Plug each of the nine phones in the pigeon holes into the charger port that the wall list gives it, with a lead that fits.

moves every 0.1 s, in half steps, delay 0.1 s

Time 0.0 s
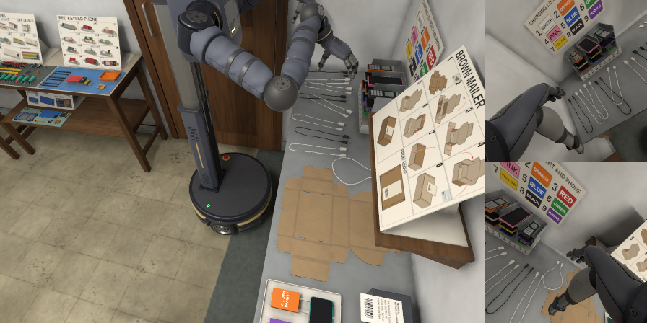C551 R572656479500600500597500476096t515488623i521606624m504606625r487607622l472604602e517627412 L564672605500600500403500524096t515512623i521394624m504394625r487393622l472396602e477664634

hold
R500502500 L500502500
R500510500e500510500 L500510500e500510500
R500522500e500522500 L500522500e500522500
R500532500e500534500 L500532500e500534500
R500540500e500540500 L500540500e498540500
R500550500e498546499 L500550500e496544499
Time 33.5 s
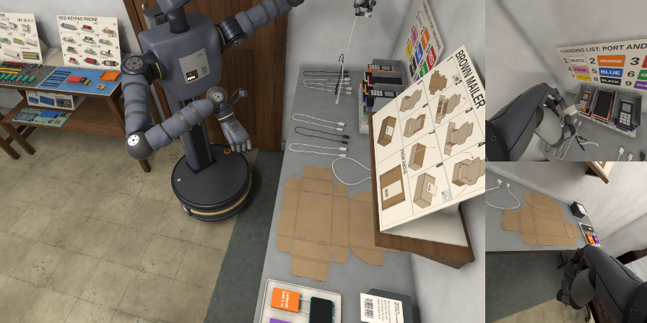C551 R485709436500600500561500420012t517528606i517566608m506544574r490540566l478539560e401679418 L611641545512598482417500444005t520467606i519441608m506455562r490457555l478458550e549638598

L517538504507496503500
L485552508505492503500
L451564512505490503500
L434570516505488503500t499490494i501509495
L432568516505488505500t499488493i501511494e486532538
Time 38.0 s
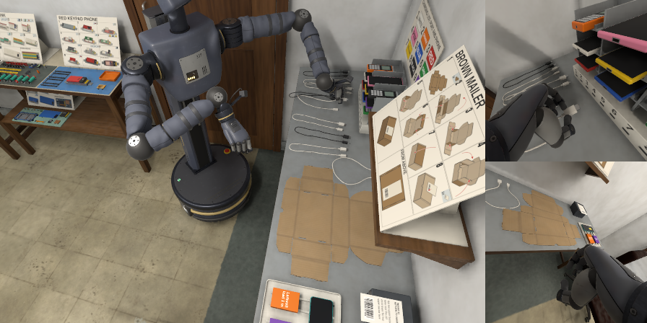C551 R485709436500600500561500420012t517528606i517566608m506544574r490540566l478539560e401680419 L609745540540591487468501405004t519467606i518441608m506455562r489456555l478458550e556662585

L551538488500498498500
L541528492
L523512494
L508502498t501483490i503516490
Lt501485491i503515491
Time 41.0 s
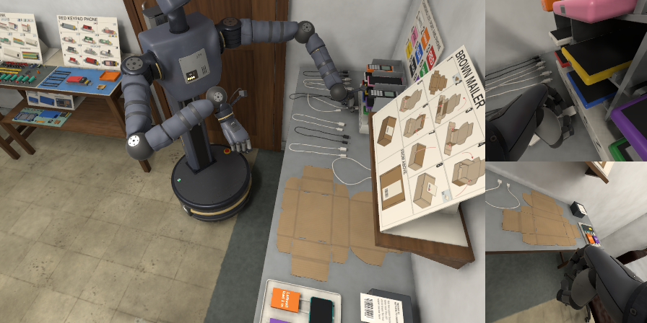C551 R485709436500600500561500420012t517528606i517566608m506544574r490540566l478539560e401680419 L623754536542590487474498403004t517467606i518440608m506455562r489456555l478458550e558668572

L515500494504500499500
L519500492519500495500
L520500491504502499500
L519500492482502504500
L515498494488500501500
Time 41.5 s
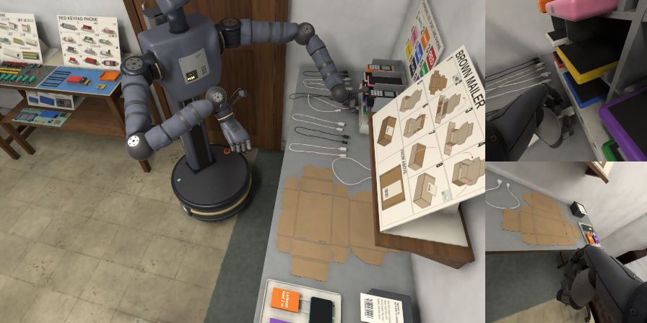C551 R485709436500600500561500420012t517528606i517566608m506544574r490540566l478539560e401680419 L625754536542590487474499404004t516467606i518440608m506455562r489456555l478458550e558669570

L513498495503500497500
L510500491508500498500
hold
Lt506483492i504519487
hold
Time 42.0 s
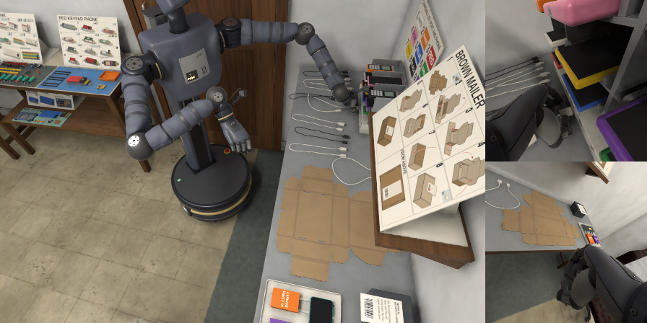C551 R485709436500600500561500420012t517528606i517566608m506544574r490540566l478539560e401680419 L626754536542590488475499403003t515465605i518440609m506455562r489456555l478458550e558669570

Lt505487494i503515490
L506498492t502496498i501506497
L504498493t500501500i499500500
L503498495t500503500i499498500
L499498496500502500500t500504502i500497500
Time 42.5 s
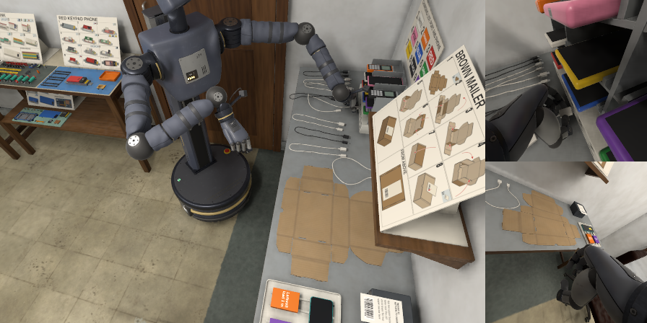C551 R485709436500600500561500420012t517528606i517566608m506544574r490540566l478539560e401680419 L626754536543590488474499403004t515466605i518438609m506455562r489456555l478458550e558669570

hold
R500500500 L497500503t500501500i500499500
L491498506500498500500i499500500
R500500502 L483498508501494498500
L479498507501494498500t501500500i500499499m500501505r500502504l500502503e501494504
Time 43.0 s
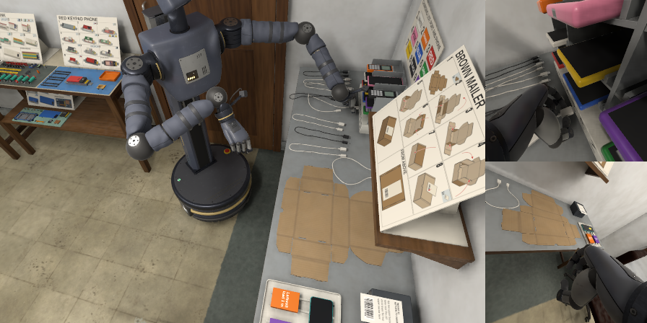C551 R485709436500600500560500420012t517528606i517566608m506544574r490540566l478539560e401680419 L625753536543589488475499403009t515469605i518436609m506455562r489456555l478458550e558668571

L479500505501494498500t502501501i500500499m500502507r501503506l501503504e500494502
L486498503m500501509r500502507l500502504e500496502
Lm500500506r500501505l501502504e501498498
Lm500500504r500499503l501500505
R500498498 L499500496m500500502r500500502l501500504
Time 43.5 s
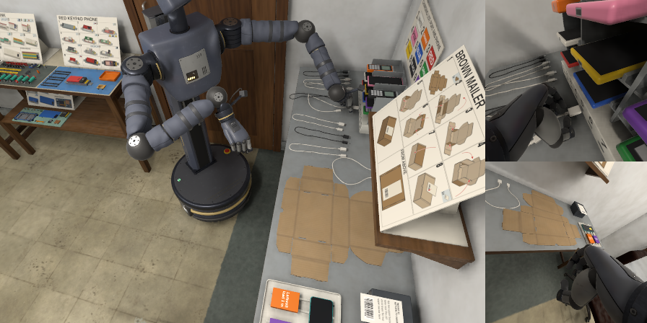C551 R485709436500600500561500420012t517528606i517566608m506544574r490540566l478539560e401680419 L621753537545589490478500402009t517470606i518436608m506457572r490459563l478461556e558667572

Lt501496500i501504500m500500502r500501503l500500503
L500502498t501495500i501505500r500501502
L498504500498500500500i501505500
L498502499t500498500i500505500
Lt500501500i500501500
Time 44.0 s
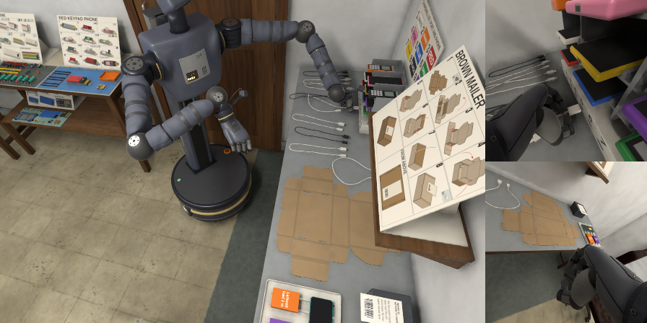C551 R485709436500600500561500420012t517528606i517566608m506544574r490540566l478539560e401680419 L621754537544589489478499402003t518466606i518440608m506457574r490460566l478461560e558667571

L501500498t500496497i501507496m500500499r500500499l501499499
Lt502488492i503513491m500500497r500500497l501500497
L503500497t502483489i504518488l501500497
L507500496m500500497r500500497l501500497
L511500495t502481489i503520487m500500497r500500497l501500497
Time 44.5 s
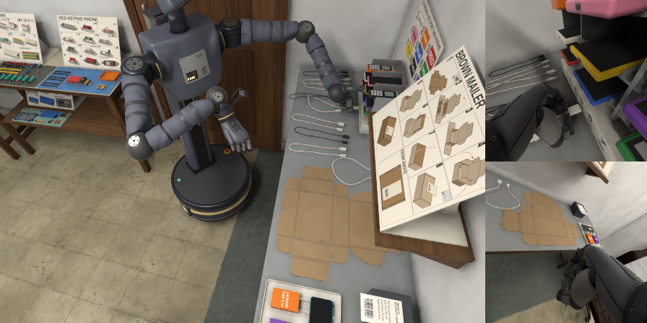C551 R485709436500600500561500420012t517528606i517566608m506544574r490540566l478539560e401680419 L621754536544589490478499402003t517466606i519441608m506457571r490460563l479461557e558667571

L514500497m500500497
L516500496m500500497r500500497l500500498
L519498493m500500497l500500498
L521498493m500500497r500499497
L521498495t505481488m500500497l500499498
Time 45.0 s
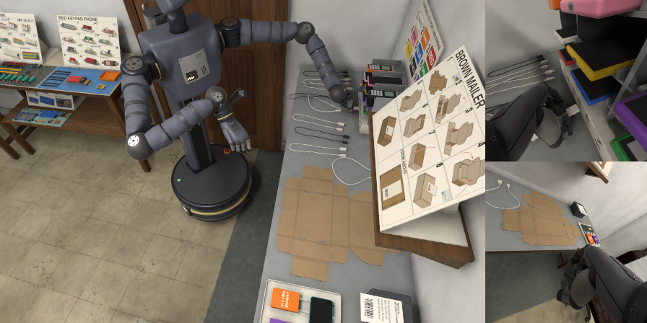C551 R485709436500600500561500420012t517528606i517566608m506544574r490540566l478539560e401680419 L622754536544589490478500402002t515466606i518441608m507457567r490460559l479461553e558668570

hold
L516500496m500499498r500499498
hold
Lm500499499r499499499l500499499
hold
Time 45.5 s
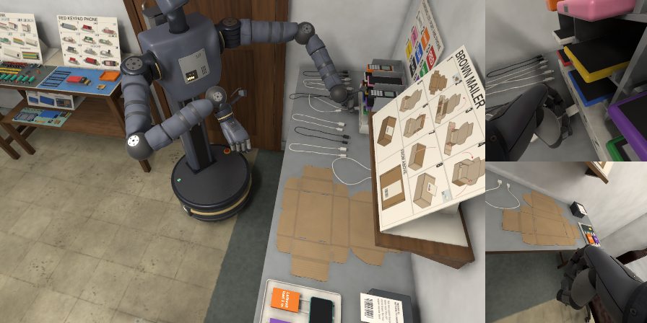C551 R485709436500600500561500420012t517528606i517566608m506544574r490540566l478539560e401680419 L623754536544589490478500402003t514466606i518441609m507456563r490459557l479460552e558668569

L516500496494500501500
L518500496492500502500r500498499l500499500
L517500494502500500500
L517498494514500497500
L519500493502500500500
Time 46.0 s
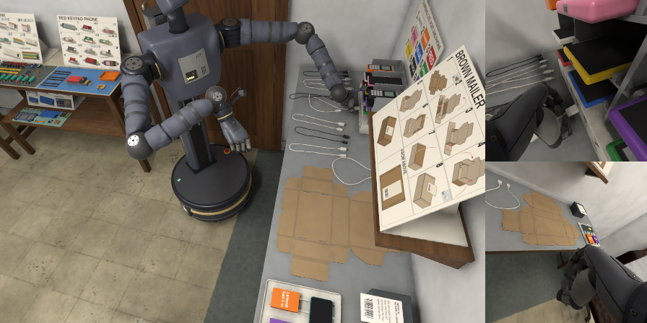C551 R485708437500600500561500420012t517528606i517566608m506544574r490540566l478539560e401680419 L623754536544589490478500402003t514466606i518441609m507455563r490457556l478458551e558668569

L519500493486500501500
L517500494490502500500
L517500494504502499500
L517500492506500499500
hold
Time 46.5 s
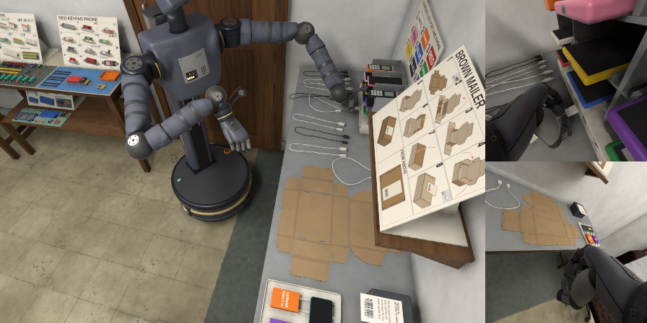C551 R485708437500600500561500420012t517528606i517566608m506544574r490540566l478539560e401680419 L624754536544589489477499403003t514466606i518440609m507455563r490457556l478458551e558668569

R504502499
hold
Lt504485492i503516490
Lt502495498i501506498
Lt500501500i500499500
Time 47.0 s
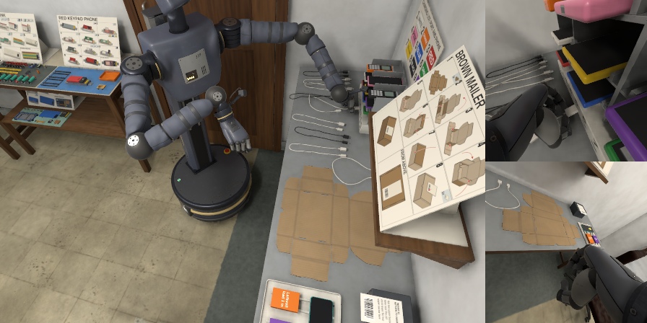C551 R485708437500600500561500420012t517528606i517566608m506544574r490540566l478539560e401680419 L624754536544589490478500402003t513466606i519440609m507455563r490457556l478458551e558668569

Lt501503501i499498500
Lt501504501i499497500
Lt500505500i499497499
Lt502505500i499495498m500501505r500502504l501502503
R500500500 L500498502t503503500m500500506r500501503l500501503
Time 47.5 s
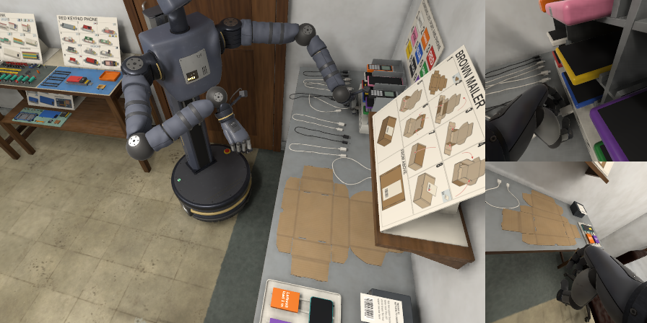C551 R485709436500600500560500420012t517528606i517566608m506544574r490540566l478539560e401680419 L626754534544589489478499403011t513471606i517434609m507455563r490457556l478458551e558668568

Lm500500506r500502507l501502505
R502500501 Lt502500500i500501500m500500506r500501504l500501503
L499500502m500501505r500500504
L495500503r500500502l500500502
L489500505r500500502
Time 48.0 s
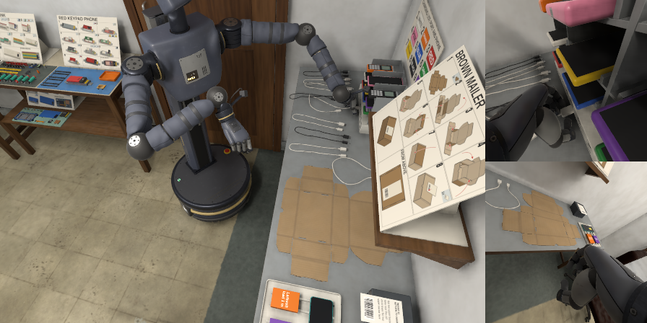C551 R485709436500600500560500420012t517528606i517566608m506544574r490540566l478539560e401680419 L626754535544589489478499403013t517473606i517433608m507457573r490459563l478461556e558668568

L487500505r500500502
R498500500 L487496505m500500501r500500502l501500502
R498500499 L484478504r500501501
L480458501r500501501
L466444485500504498500
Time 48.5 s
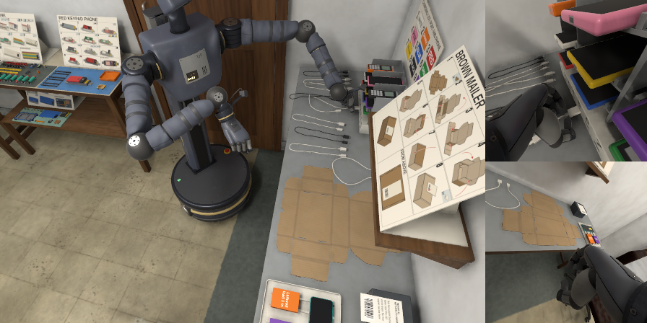C551 R485709436500600500561500420012t517528606i517566608m506544574r490540566l478539560e401680419 L622751536544589489478499403013t517472606i517433608m507457574r490459566l479461559e558667572

L452440470499508496500
L439460449499514496500
L432486432499518496500
R500500500 L431508426499518494500e504496466
L434520429499518494500
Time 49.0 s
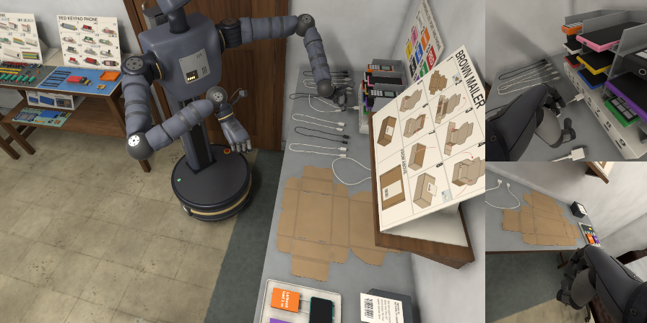C551 R485709436500600500561500420012t517528606i517566608m506544574r490540566l478539560e401680419 L607741524546587483467499406013t517472606i517433608m507457574r490460566l479461559e558662576

L450530446499514496500
L465536467500508498500
L484524485
hold
L500502500
